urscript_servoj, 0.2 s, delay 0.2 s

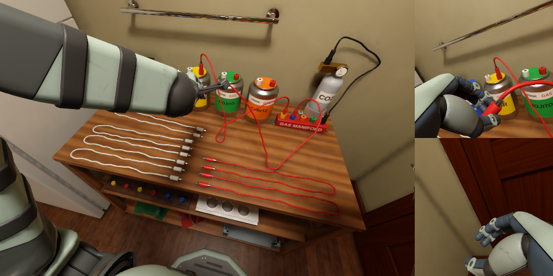R joints 136 -1 -38 123 2 39 115, 496 -502 167, 90 -7 -42, -16 -97 -18, 26, tips 12 20 104, 20 58 105, 6 59 105, -8 34 55. L joints 165 5 29 123 40 14 55, 543 136 276, 53 -26 -81, -74 -61 -29, 10, tips 12 -28 104, 20 -51 105, 4 -50 105, -8 -36 47. Torso joints 594. Base. Head 14 50. Camera 128 17 583, 62 15 -77, 24 -97 0
servoj([2.3820, -0.0244, -0.6703, 2.1520, 0.0414, 0.6773, 2.0036]) # right
rq_move(173) # right
set_thumb([0.012, 0.020, 0.104]) # right
set_index([0.020, 0.058, 0.105]) # right
set_middle([0.006, 0.059, 0.105]) # right
set_ring([-0.008, 0.034, 0.055]) # right
servoj([2.8739, 0.0879, 0.5080, 2.1537, 0.6946, 0.2449, 0.9549]) # left
rq_move(223) # left
set_thumb([0.012, -0.028, 0.104]) # left
set_index([0.020, -0.051, 0.105]) # left
set_middle([0.004, -0.050, 0.105]) # left
set_ring([-0.008, -0.036, 0.047]) # left
set_torso([0.594])
set_base([0.000, 0.000, 0.0000])
set_head([0.2395, 0.8724])

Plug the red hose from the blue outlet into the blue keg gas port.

set_ring([-0.008, 0.034, 0.056]) # right
servoj([2.8064, 0.1284, 0.4108, 2.1291, 0.7488, 0.4474, 1.1866]) # left
rq_move(254) # left
set_thumb([0.014, -0.051, 0.095]) # left
set_index([0.018, -0.040, 0.101]) # left
set_middle([0.004, -0.039, 0.100]) # left
set_base([0.000, 0.000, -0.0001])
set_head([0.2378, 0.8724])
